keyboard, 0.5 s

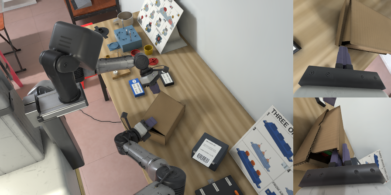R -41 1015 712, 69 13 71, 33 -93 -15, 7. L -19 1017 904, 38 83 -40, -46 -21 -86, 0. Base. Camera 1116, -5 76 65, 100 7 0

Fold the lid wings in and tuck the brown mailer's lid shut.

R> x7 L> d37 f14 s12 k1
